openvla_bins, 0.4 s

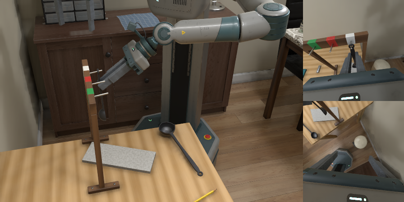R -288 -293 1260, -1 82 57, -91 -25 35, 128. L -161 -57 1081, -78 60 18, -24 -55 80, 16. Camera 1636, 1 -82 -57

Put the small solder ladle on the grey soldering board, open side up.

128 128 128 128 128 128 255 160 126 132 156 107 114 1
